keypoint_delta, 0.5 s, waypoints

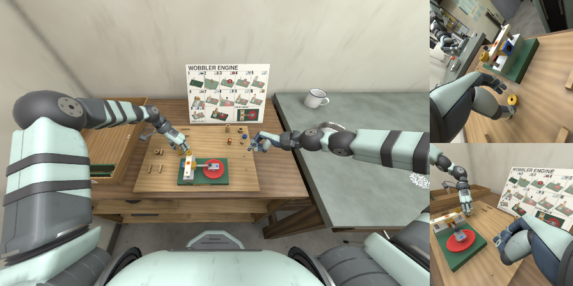R 137 456 314, -67 69 -25, -35 0 94, 0, tips 18 37 68, 14 41 105, 5 37 62, -9 34 56. L -164 547 376, -1 100 -1, -94 -1 34, 36, tips 13 -15 104, 20 -63 105, 5 -64 105, -8 -33 55. Base. Head 0 53. Camera 596, 0 80 60, 100 0 0

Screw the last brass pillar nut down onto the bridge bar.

R500500500t500500500i500500500m500500500r500500500 L500520499506501499495501503t500498500i500502501m500502500r500500501 B500500500
